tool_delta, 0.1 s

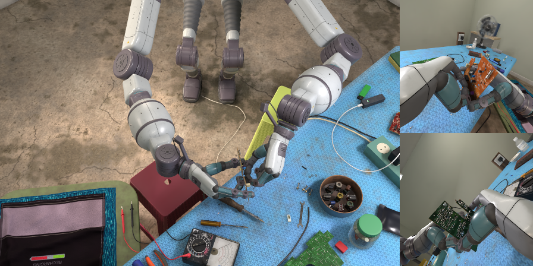R 137 1274 705, 99 2 14, 14 -11 -98, 69, tips 18 -5 154, 21 119 155, 8 49 133. L 147 1292 717, -67 73 -18, -19 7 98, 0, tips 24 -47 133, 28 -66 135, 9 -54 83. Camera 1397, 0 83 56, 100 0 0

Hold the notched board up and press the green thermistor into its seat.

R500500502500500500485t504533502i502466502m500500499 L501500501499504499500t500498500i500501499m500500500
